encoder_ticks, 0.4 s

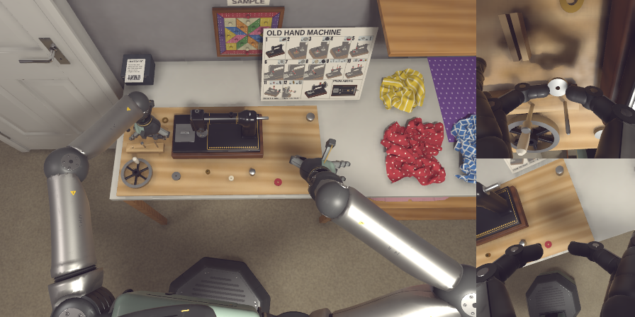R joints 139 57 -116 129 -75 -3 -101, 541 -269 308, 57 0 -82, -13 -99 -9, 28, tips 0 -24 129, 23 99 133, 0 22 131, -23 101 131. L joints 101 24 -131 60 -62 26 -145, 670 298 47, 0 0 -100, -5 -100 0, 18, tips 0 21 129, 23 -87 140, 0 -15 130, -23 -91 139. Torso joints 695. Base. Camera 205 -100 1199, 34 5 -94, 12 -99 -1
3630,2698,728,3512,1199,2019,895,28,0,-24,129,23,99,133,0,22,131,-23,101,131,3199,2326,562,2726,1337,2345,403,18,0,21,129,23,-87,140,0,-15,130,-23,-91,139,695,0,0,2048

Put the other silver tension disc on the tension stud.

3630,2698,728,3513,1199,2018,896,28,0,-24,129,23,103,129,0,21,131,-23,103,129,3256,2414,602,2900,1363,2196,488,3,0,15,127,23,-79,144,0,-5,126,-23,-89,140,695,0,0,2048
